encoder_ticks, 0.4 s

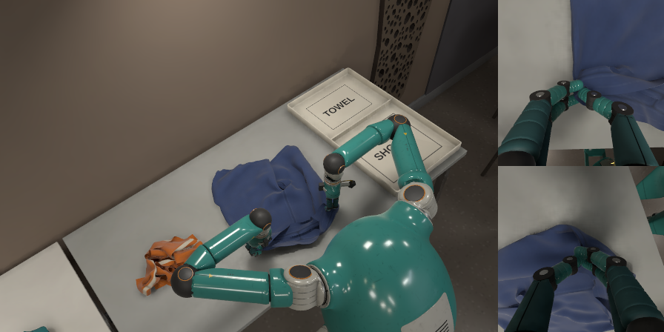R joints 102 63 -62 136 94 -93 -55, 351 -118 869, 0 1 -100, -87 49 1, 0, tips 0 -2 145, 12 -2 144, -12 8 149. L joints 95 79 -63 143 -97 86 -3, 371 190 848, 14 -2 -99, 0 -100 2, 0, tips 0 3 142, 12 -5 145, -12 -7 145. Torso joints 381. Base. Camera -383 630 2367, 55 -32 -77, -57 -82 -7
3204,2761,1339,3591,3118,988,1427,0,0,-2,145,12,-2,144,-12,8,149,3127,2951,1327,3673,949,3022,2009,0,0,3,142,12,-5,145,-12,-7,145,381,0,0,2048

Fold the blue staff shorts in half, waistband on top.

3204,2803,1359,3600,3149,986,1488,0,0,23,128,12,-17,135,-12,-19,134,3127,2951,1327,3673,949,3022,2009,0,0,-15,130,12,11,136,-12,9,136,381,0,0,2048
